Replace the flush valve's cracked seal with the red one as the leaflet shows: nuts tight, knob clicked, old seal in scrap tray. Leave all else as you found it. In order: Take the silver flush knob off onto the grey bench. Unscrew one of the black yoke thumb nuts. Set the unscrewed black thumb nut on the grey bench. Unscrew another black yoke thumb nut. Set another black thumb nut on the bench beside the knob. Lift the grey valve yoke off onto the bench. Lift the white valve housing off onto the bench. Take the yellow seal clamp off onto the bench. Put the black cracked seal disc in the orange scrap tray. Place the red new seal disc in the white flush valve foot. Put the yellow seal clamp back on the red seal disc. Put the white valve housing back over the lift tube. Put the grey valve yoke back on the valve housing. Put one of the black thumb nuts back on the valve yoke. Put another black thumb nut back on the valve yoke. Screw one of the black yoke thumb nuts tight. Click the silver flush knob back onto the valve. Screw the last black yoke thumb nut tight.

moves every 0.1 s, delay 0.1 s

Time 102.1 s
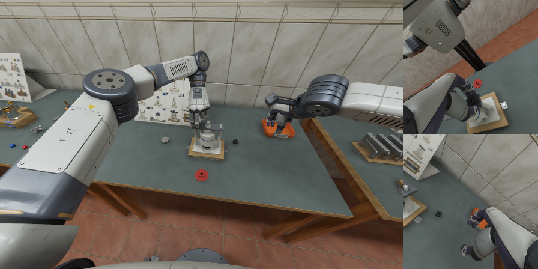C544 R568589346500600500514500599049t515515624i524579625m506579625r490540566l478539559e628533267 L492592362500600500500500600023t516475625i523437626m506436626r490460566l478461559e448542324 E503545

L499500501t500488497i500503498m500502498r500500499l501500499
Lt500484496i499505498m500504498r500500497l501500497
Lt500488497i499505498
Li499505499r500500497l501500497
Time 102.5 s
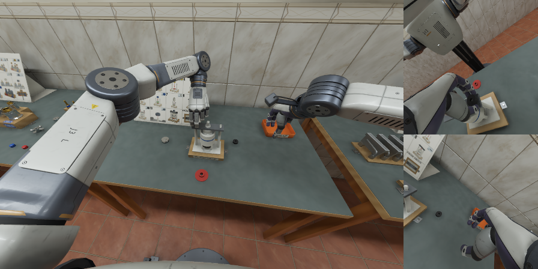C544 R568589346500600500514500599049t515515624i524579625m506579625r490540566l478539559e628533267 L492592362500600500501500600021t515472624i524437625m506435625r490460564l479461557e449541323 E503545

Lt500490498r500500497l500500498
L500499499l500500498
Lr500500497l500500498
hold
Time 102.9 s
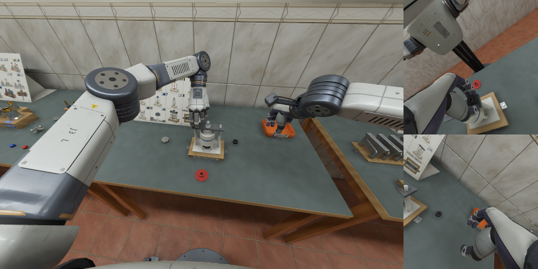C544 R568589346500600500514500599049t515515624i524579625m506579625r490540566l478539559e628533267 L492592362500600500501500600021t515473625i524437625m506436625r491460560l479461555e449541323 E503545

Lr500499497l500499498
hold
L500499500500498500500
L500499500500480500500r499499499l500499499
L500499500501459500500e460493499
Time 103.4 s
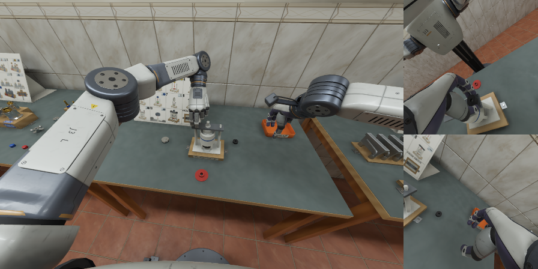C544 R568589346500600500514500599049t515515624i524579625m506579625r490540566l478539559e628533267 L492592362500600500500500600021t515473625i524437625m506436625r491459557l479460552e449541323 E503545

L499500500500447499500e443496497
L499499500500444499500t502488497m500506498r500499499l500499499
L500499500500443499500t503487496i499506498m500507497e435504489
L500499500501444500500t503486496i499507498m500508497r500499499
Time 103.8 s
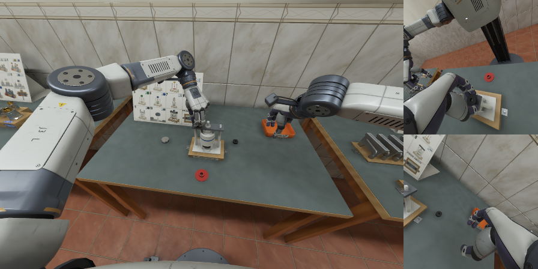C544 R568589346500600500514500599049t515515624i524579625m506579625r490540566l478539559e628533267 L492592362499600500438500579021t514472625i524437625m506435626r490458557l478458551e429540323 E503545

L499499500501443499500e445489479
L499499500501443499500
L499499500501446499500e470468477
L499499500501451499500
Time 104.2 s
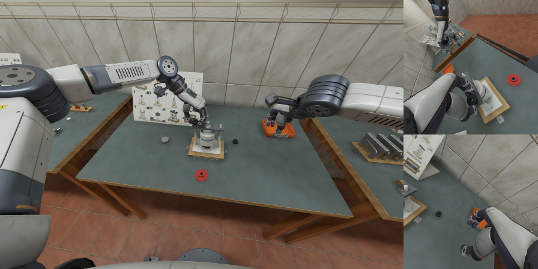C544 R568589346500600500514500599049t515515624i524579625m506579625r490540566l478539559e628533267 L493592362499600500401499510020t515472624i524437625m507435625r490457556l478458551e408536315 E503545

L499500500501455499500e502449480
L500501500500459500500
L500500500500461501500
L499500500501464501500e553436477
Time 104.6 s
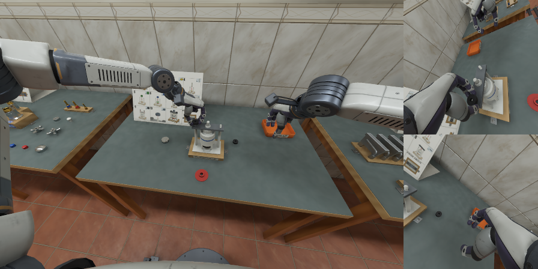C544 R568589346500600500514500599049t515515624i524579625m506579625r490540566l478539559e628533267 L493592362500600499415500448020t515471624i524437626m507435625r490457556l478458551e407517307 E503545

L498500500501468501500e555447478
L498500500500470501500e544467484
L498500500500471501500e530483492
L498495500501479501500e511493496
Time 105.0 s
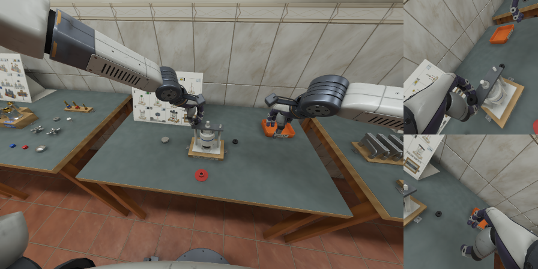C544 R568589346500600500514500599049t515515624i524579625m506579625r490540566l478539559e628533267 L493592362501600499448500414020t515471624i524437626m507435625r490457556l478458551e426496299 E503545

L498486500501490501500e493500499
L498485500e487503499
L499492500t502491498i499506498m499507497e493502500
Le499501500
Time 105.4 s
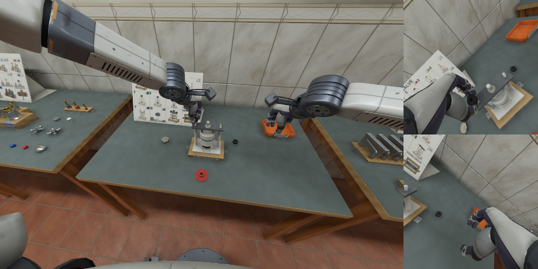C544 R568589346500600500514500599049t515515624i524579625m506579625r490540566l478539559e628533267 L492587362501600500466500406020t516471624i524437626m507435625r490457556l478458551e426495298 E503545

hold
Lm500505498
hold
hold
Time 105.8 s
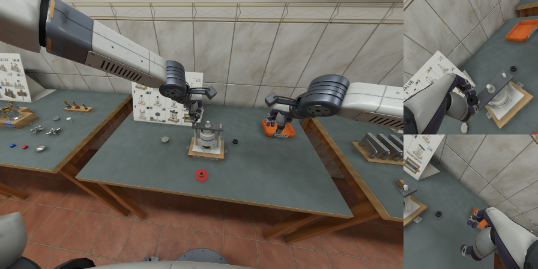C544 R568589346500600500514500599049t515515624i524579625m506579625r490540566l478539559e628533267 L492587362500600500466500406021t517472625i524437625m506436625r490457556l478458551e426495298 E503545

L499500501t499489498i499505499
hold
hold
hold
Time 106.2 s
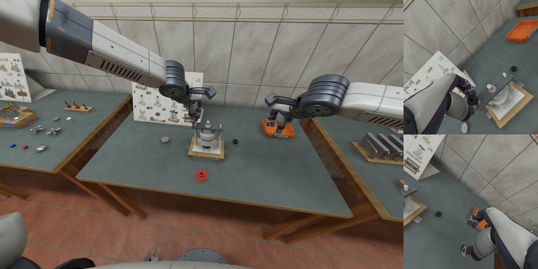C544 R568589346500600500514500599049t515515624i524579625m506579625r490540566l478539559e628533267 L492587362500600500465500406021t516473625i524437625m506436625r490457556l478458551e425495298 E503545

R488498502 L493499505500501500500e487508504
R474497505 L484500512500503500500e471518508
R460495509500500499500 L472508520500507500500e456534513
R452494511 L464519525500512500500e448550516
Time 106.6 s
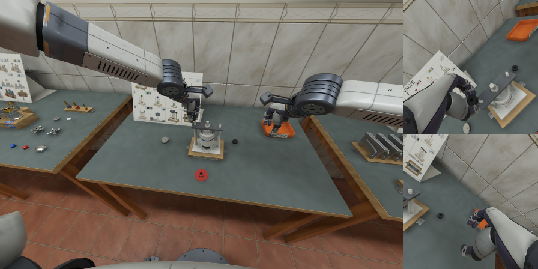C544 R563588347500600500514500599049t515515624i524579625m506579625r490540566l478539559e625531272 L489587365500600500464500407021t516472625i524437626m506436625r490457556l478458551e419499300 E503545

R448493512 L463530526500513500500e448561515
R448493511 L466538523500512499500e458563512
R449493511 L475546518500512500500t500487496i499506498e469561510
R449493511 L482552513501512500500t500486496m500506498
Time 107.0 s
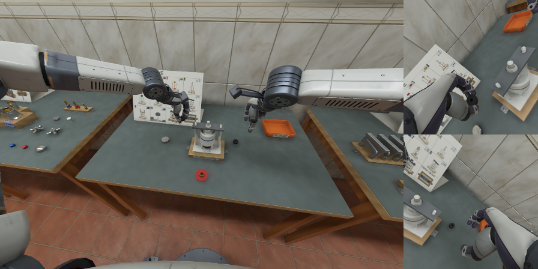C544 R543585351501600500515500599049t515515624i524579625m506579625r490540566l478539559e612524286 L476598374500600499449500414021t516472625i524437626m506436625r490457556l478458551e401522306 E503545

R449493511 L489556507501512500500t500485496i498507498
R450495510e456493525 L495555503500511500500m500507498
R450497510e455494522 L499549501500508500500t501486496
R453501510e457497519 L500540500501505499500
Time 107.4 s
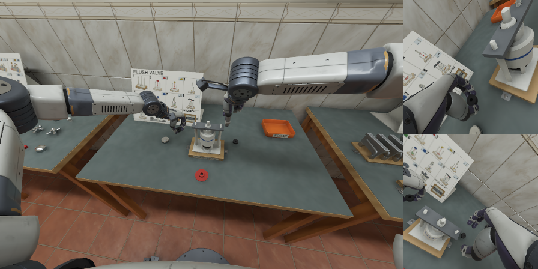C544 R522583356501600500515500599049t515515624i524579625m506579625r490540566l478539559e594520299 L470620378499600500435499424020t516472625i523437625m506436625r490457556l478458551e397540310 E503545

R465508507e468503515 L500527500
R479516504e480507511 L500516500500501500500t500490497i499505498m500505498
R492525502e491511508
R498530501t500505500i499495500m500495500e496514507 L501502500
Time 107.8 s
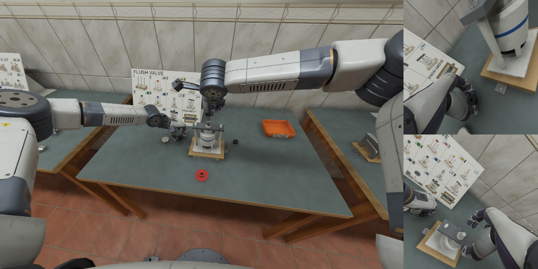C544 R507586359501600500515500599049t515515624i524579625m506579625r490540566l478539559e580521306 L470633378500600500431500427021t516472625i523437625m506436625r490457556l478458551e399548312 E503545

R500525500e499512505
R500515500t500505500i500495500m500495500e500507503
R500507500t500504500i500496500m500495500 Lt501487497i500505499m500506498
Rt500504500i500496500m500495500 Lt501489497m500505498
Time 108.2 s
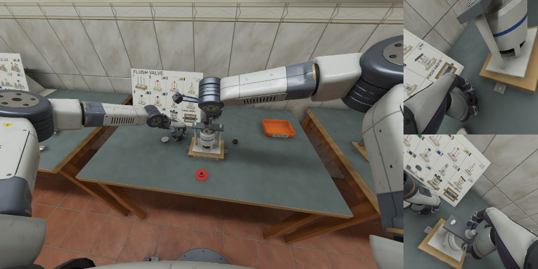C544 R506595360500600500515500599040t515519624i524574625m506574625r490540566l478539559e578525308 L470633378500600500431500427021t515473624i523437625m506436625r490457556l478458551e398548313 E503545

Rt500504500i500496500m500494500 Lt501487497m500506498
Rt500504500i500501500m500500499 Lt501486496i499506498m500507497
Rt500499500i500499500m500498499 Lt501485496
Rt500504499i500497499m500496498r500500499
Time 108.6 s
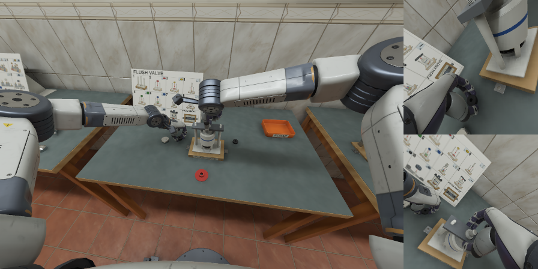C544 R506596360500600500515500599034t515523624i524572625m506572626r490540566l478539559e578525308 L470633378500600500431500427020t515472624i524438625m506436625r490457556l478458551e398548313 E503545

Rt500510498i499493499m500492498r500500497l501500498
Rt501514497i499492499m499491498
Rr500500497l501501497
R500493500r500500497
R500481500i499493498m500491497l501500498
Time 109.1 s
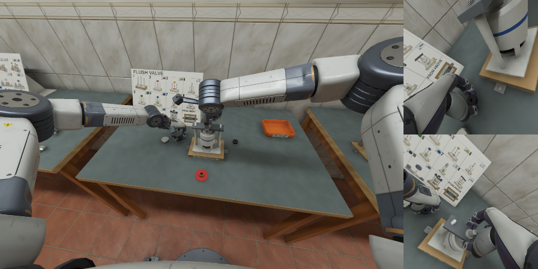C544 R506596360500600500515500599032t515524624i524571626m506571626r490540563l479540557e578525308 L470633378500600500431500427020t515472624i524438625m506436625r490457556l478458551e398548313 E503545

R501470500r500500497l500500498
R502466501l500500498
R508473507e506488493
R518487517r500501497l500501498e511496494 Lt501490498i499504499m500505498
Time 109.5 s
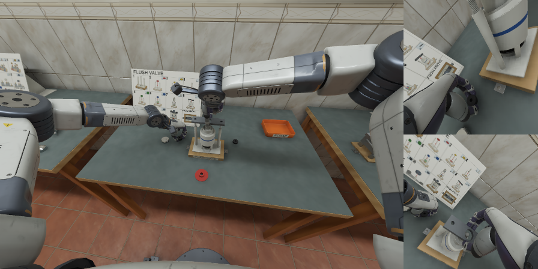C544 R506586360500600500514500599031t515524624i523570625m506570625r490540560l479540554e579521306 L470633378500600500431500427020t515472624i524438625m506436625r490457556l478458551e398548313 E503545

R528505525e516507497
R534520531e518518501 Lt501489497i499505499
R536529533t500513497m500493498r500501499l500501498e518521502 Lt501488497m500506498
R536532532e516522502 Lt501489497
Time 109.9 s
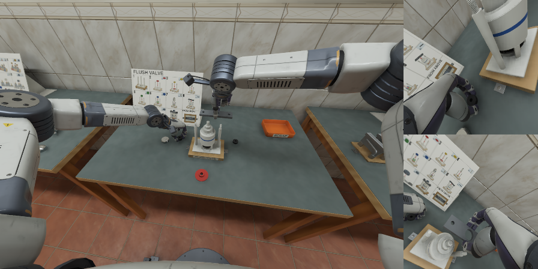C544 R516586369500600500515500599031t515524624i523570625m506570625r490541557l478541552e585523305 L470633378500600500431500427021t515472624i524437625m506436625r490457556l478458551e398548313 E503545

R535533531e513522502 Lt501487497
R534534531i500494499r499501499e511523502 Lt502486496i499506498m500507497
R532538529e508524503 Lt502485496i499507498
R530541526e506526504
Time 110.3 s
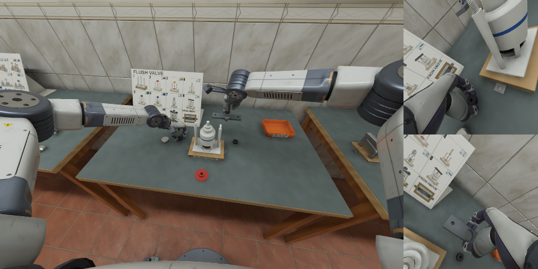C544 R531600382500600499514501599031t515524624i523570625m506570625r490542556l478542551e591533306 L470633378500600500431500427021t515472624i524437625m506436625r490457556l478458551e398548313 E503545

R525546522e502527505
R519549517e499530506 Lt501488497i499506498m500506498
R511549511e496529506 Lt501486496m500507498
R505544505e495524505 Li498507498
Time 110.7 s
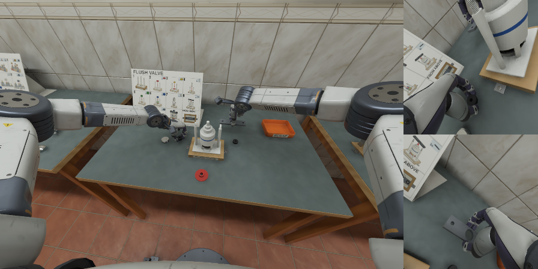C544 R542618391500600499514501599031t515524624i524570625m507570625r489542556l478542551e592544308 L470633378500600500431500427020t516472624i524438625m506436625r490457556l478458551e398548313 E503545

R501532502e496518503
R500521500e498511501
R500511500 Lt501488497i499506498m500506497
Lt501489498i499505499m500506498
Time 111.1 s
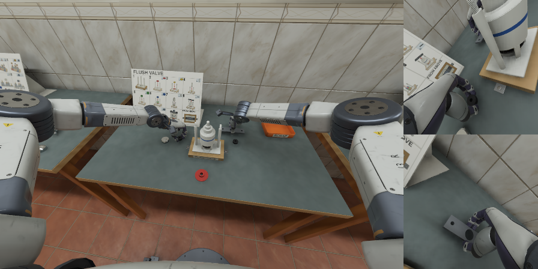C544 R543632392500600500514500599031t515524624i524570625m507570625r489542556l478542551e590552309 L470633378500600500431500427020t516472624i523437625m507436625r490457556l478458551e398548313 E503545

Lt501488497i499506498
Lt501490498i499505499m499505498
Lt501488497m499506497
Rt501510498i499496499m500494498 Lt501491498i499504499m500505498
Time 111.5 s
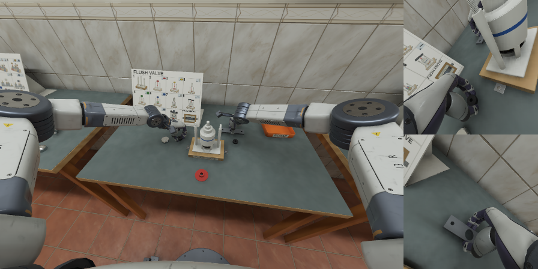C544 R543633393500600500515500599031t515524624i524570625m507570625r489542556l478542551e590553310 L470633378500600500431500427021t516472624i523437625m507436625r490457556l478458551e398548313 E503545

Rt500503500i500498500m500498500 Lt500497500i500501500m501502500
Rt500499500i500501500m500501500 Lt500501500i500499500m501499501
Rt500497500i500503500m500503500 L500501500t500503500i500497500m500497500
Rt500495500i500505500m500505500 Lt500505500i500495500m500495500
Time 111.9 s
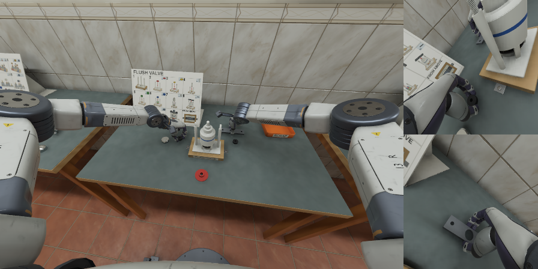C544 R543633393500600500515500599033t515523624i524571625m507571626r489542556l478542551e590553310 L470633378500600500431500427022t516473625i523436626m507435626r490457556l478458551e398548313 E503545

Rt500490500i500509500m500510500r500500503l500498504 Lt500508500i500489500m500491500r500500503l501502503
Rt500489500i500506500m500510500r500499504l500499503 Lt500509500i500489500m500493500r500501504l500501503
Rt500491500i500505500m500509500r501498507l501498506 Lt499507499i500490499r500502507l500501504
Rt500497500m499505500r500500504l501500503 Lt499502500r500501504l500501502
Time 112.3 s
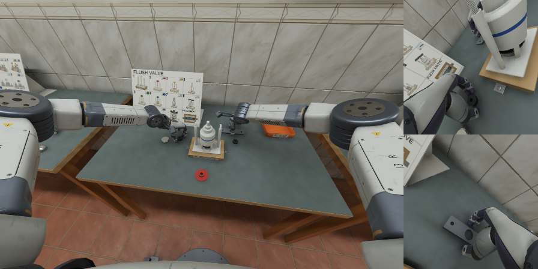C544 R543633392500600500515500599050t515514624i524579625m507579625r490542559l478541553e590553310 L470633378500600500431500427038t516480625i523427625m507427625r490458558l478459553e398548313 E503545

Rt500501500i500502500r500500503l500500503 Lt500498500i500498500m499499500r500500504l501502504
Rt500503500r500500502l500500502 Lt500497500i500503500r500500502
Rt500506500i500498500m500499500r500499503l501499503 Li500500501m499500500r500501503l501501504
Rt501511500i499495500m500495500r500499500l501499500 Lt500492499i500502500m500504499r500501501l500500501
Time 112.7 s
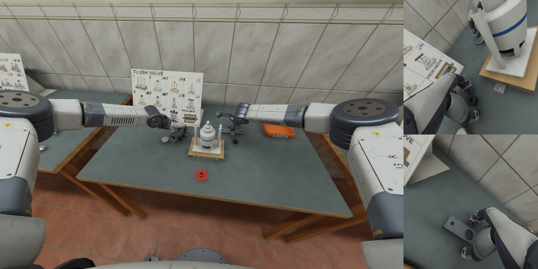C544 R543633392500600500514500599055t515512624i524580625m506584625r490541564l478540557e590553310 L470633378500600500431500427042t515482624i523423625m506426625r490459564l479461557e398548313 E503545

Rt501516498i499492499m500492499r500500497l501500498 Lt501487498i500504500m500506499r500500498l500499498
Rm500492499r500500497 Lt501486497i500506499m500507498r500500497l501500497
Rt499493500i501504500m501501500r500500502l500500502 Lt500505501i500502500m500497501r500500502l500500502
R500499500t499486501i501507501r500500502l500500502 L500498500t499515502i500495500m501490501r500500502l500500502
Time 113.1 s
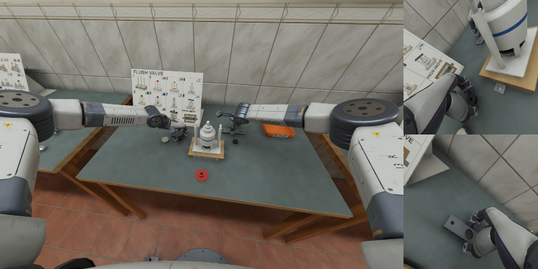C544 R543633392500600500515500599035t516525623i523574625m506576624r490541562l479540557e590553309 L470633378500600500431500427026t516470623i523427625m506431624r490460563l479461557e398548313 E503545

R500490500500499500500t499484501i501508501r500500502 L500486500t499520502i501490501m501486501r500500502l500500502
R500480500501498499500i500504500r500500502l500500501 L500472500500498500500t500511500m500492500r500500501
R500474499503494496500t500499500i500501500 L501457500500494500500t500504500i500496500e496474493
R500473496505489493500t501503500i500499500r500500501 L502448498500490500500e498467492
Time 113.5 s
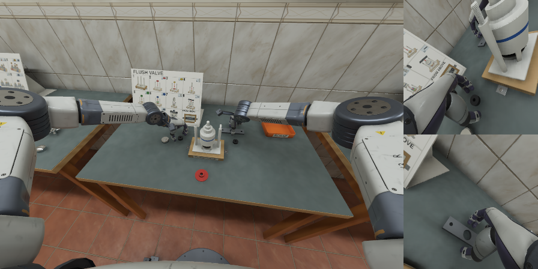C544 R543630392501600500513500599056t514510624i524582625m507580625r490540565l479539559e591551308 L470628378500600500432500427054t515488625i524419626m507419625r490460565l479461559e397545311 E503545

R502474492506486491500 L506444497500488500500t500499500i500501500e501465492
R504474488506485490500 L512446494500487500500
R507477484506485490500t500501500e518478486 L521451490500486500500
R509479480507485490500 L529454486500485500500
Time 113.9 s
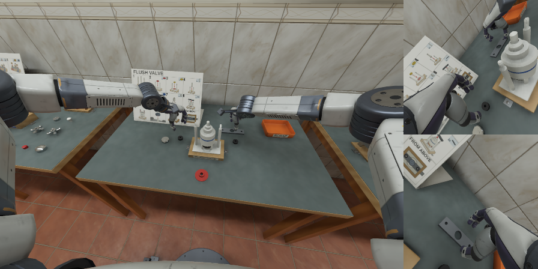C544 R545619390512599509495491599053t515512624i524581625m507580625r490540566l478539559e596543306 L473606377500600500445500417053t515487624i524419626m506419625r490460566l479461559e397531308 E503545

R508485481507484490500 L537461482500485501500
R507491484506484490500 L542469480499485501500e535469504
R506495486506485490500 L545476479499484500500e541471505
R507496485506485491500 L544481479500484500500e544475505
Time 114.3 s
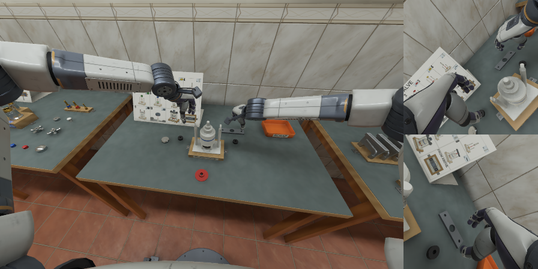C544 R548612383523595523471484594053t515513624i524581625m507580625r490540566l478539559e603537300 L487589370500600500463500407053t515487624i524420626m506419625r490460566l479461559e407519309 E503545

R508496482506485491500 L539487481500487500500e539482504
R509496480506485490500e522503482 L532494484500490500500e534488504
R510498477507484490500e526510479 L522507489500494500500e524497505
R512498476507485490500e527509476 L512521495500497500500e516505507
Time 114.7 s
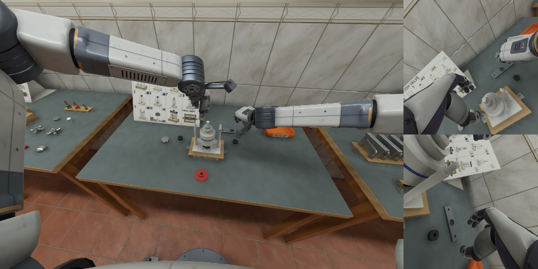C544 R551610376529588537449482584053t515513624i524581625m507580625r490540566l478539559e611536293 L503584362500600500482500402053t515487624i524420626m506419625r490460566l479461559e423510310 E503545

R513499474506485490500e527508473 L504533498499498500500e510512509
R513499473506485490500e527512470 L501536500t500495500i500505500m500505500e507515510
R513499472506484490500 L500529500e504513508
R514499473506485491500e525512466 L500517500t500495500i500505500m500505500e502508505
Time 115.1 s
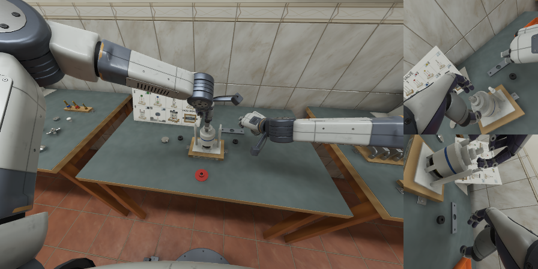C544 R556608366532579552429484569053t515513624i524581625m507580625r490540566l478539559e622541282 L506595360500600500486500401051t515486624i524421626m506420625r490460566l479461559e428514313 E503545

R514498473507485491500e524514464 L500507500t500496500i500506500m500505500e501503502
R514499473507485490500e522512462 Lt500496500i500506500m500504500
R515499473506484490500e519510460 Lt500496500i500506500m500504500
R514499475506485490500e517511460 L499500500t500501500i500501500m500504500
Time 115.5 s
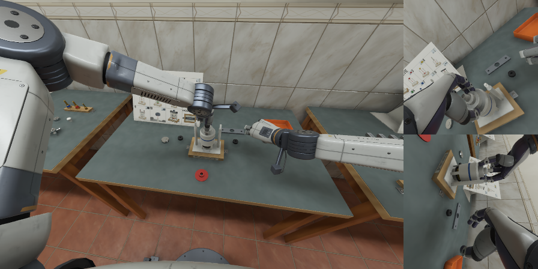C544 R562607355530569566414489550053t515513624i524581625m507580625r490540566l478539559e631546267 L506599360500600500486500401039t515481624i524428626m506427625r490460566l479461559e429516315 E503545

R512499479505488492500e513512465 Lm500504501
R508499483504490494500e509509472 Lt500498499i499503499m501500500
R504499491e505507483 L500501500t500491499i499506499m500501499r500500499
R502500497501498499500e502503493 Lt501486498i499507499m500503498r500500497l500500498
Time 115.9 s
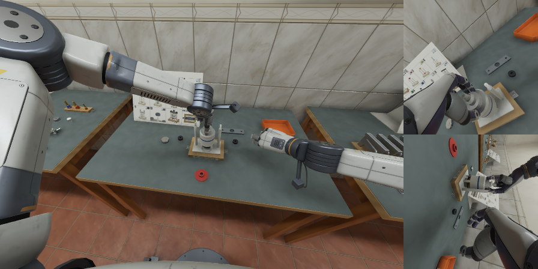C544 R566607346524561576406497533053t515513624i524581625m507580625r490540566l478539559e637550252 L506600360500600500486500401038t515482624i524429626m506430626r490460566l479461559e429516315 E503545

Lt501485498i499508499m500505499l501500497
Lt501485497i499509498m500506498r500500497
Lr500500497l501499497
Lr500500497
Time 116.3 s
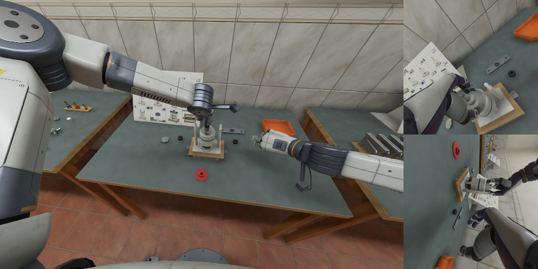C544 R567606345524560577405497531053t515513624i524581625m507580625r490540566l478539559e637551250 L506600360500600500486500401035t515480624i524430626m506430625r490460563l479461557e429516315 E503545

Lt502485497r500500497l500500498
L501501500r500500497l500500498
hold
hold
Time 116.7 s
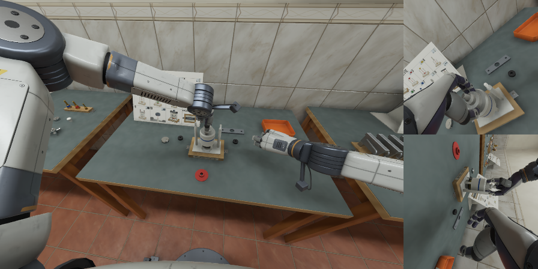C544 R567606345524560577405497531053t515513624i524581625m507580625r490540566l478539559e637551250 L506600360500600500486500401035t515480624i524430626m506430625r490460559l479460553e429516315 E503545

Lr500499498l500499498
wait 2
Ri500501500 Lr499499499l500499499
Rt500495501i498507501m499490497
Rt500486501i495516501m498471480
Rt500479499i494521499m499466460 Lr500498500
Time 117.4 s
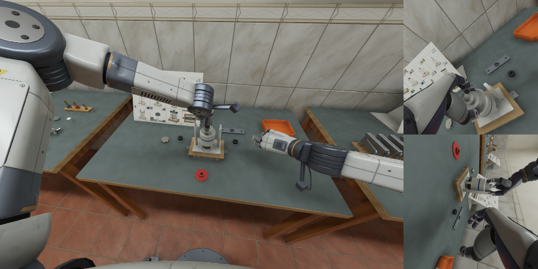C544 R567606345524560577405497531055t515510625i523586626m506573623r490540566l478539559e637551250 L506600360500600500486500401035t515480624i524430626m506430625r490459556l478459551e429516315 E503545

Rt500481498i493516497m501477457
Rm501492475
Rm501499489
Rm500500496
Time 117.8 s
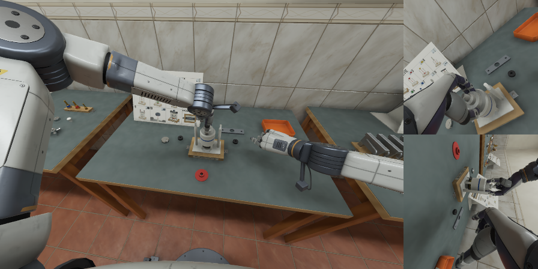C544 R567606345524560577405497531070t515488623i515603625m506543578r490540566l478539559e637551250 L506600360500600500486500401035t515480624i524430626m506430625r490457556l478459551e429516315 E503545

hold
hold
hold
L500487500
L500473500
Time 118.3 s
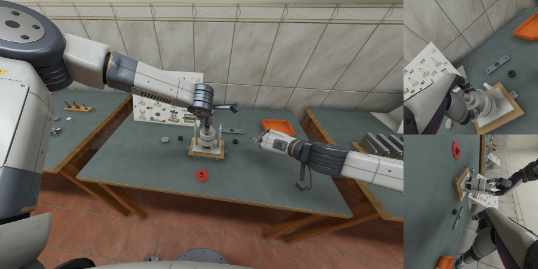C544 R567606345524560576405497531070t515488623i515602625m506543575r490540566l478539559e637551250 L506599360500600500486500401035t515480624i524430626m506430625r490457556l478459551e429516315 E503545

L500458500
L500451500e494479486
L500448500e495478485
L501449500e496481486
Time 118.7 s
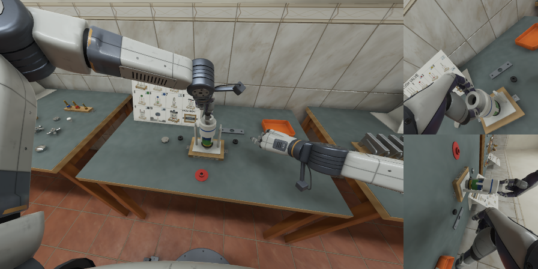C544 R567606345524560577405497531070t515488623i515602625m506543575r490540566l478539559e637551250 L506582360500600500486500401035t515480624i524430626m506430625r490457556l478459551e427510311 E503545

L501450500e497484487
L500450500e497485487
L497456498e496487488
L492466494e492489489
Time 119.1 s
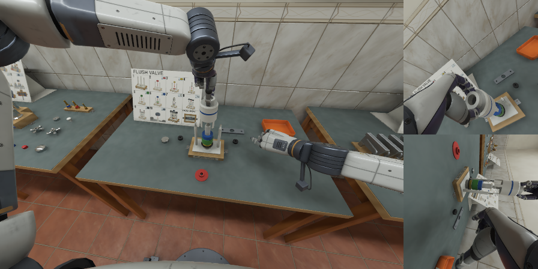C544 R567606345524560576405497531070t515488623i515602625m506543575r490540566l478539559e637551250 L506561360500600500486500401035t515480624i524430626m506430625r490457556l478459551e425503305 E503545

L482485485e480493488
L473504477e470497486
L466520472e463502486
L463527472e461506486
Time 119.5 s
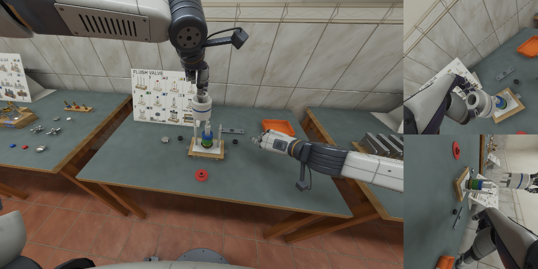C544 R567606345523560576405497531070t515488623i515602625m506543575r490540566l478539559e637551250 L497557353500600500486500401035t515480624i524430626m506430625r490457556l478459551e418500300 E503545

L463533475e462511488
L462536480e463515489
L461538489e465520491
L461539497e467523493
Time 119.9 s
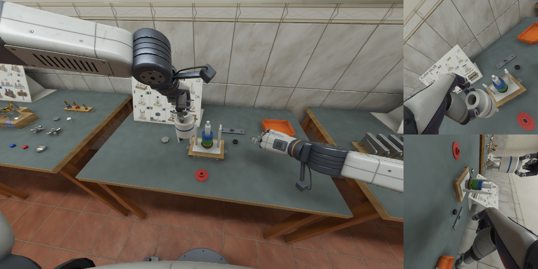C544 R567606345523560577405497531070t515488623i515602625m506543575r490540566l478539559e637551250 L482571344500600500486500401035t515480624i524430626m506430625r490457556l478459551e402504295 E503545

L463540505e470526496
L466541511
L470544513e475538503
L475546511
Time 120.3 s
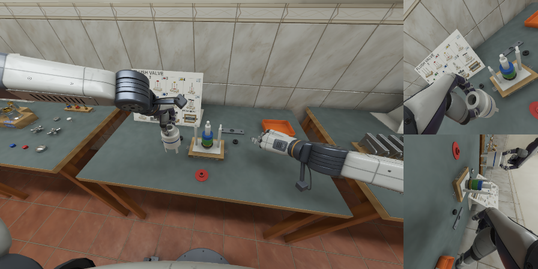C544 R567607345523560577405497531070t515488623i515602625m506543575r490540566l478539559e637551250 L467588347500600500485500401035t515480624i524430626m506430625r490457556l478459551e389515293 E503545

L484543507
L493536503e493530508
L499524500
L500515500t502489498i499506499m499504499
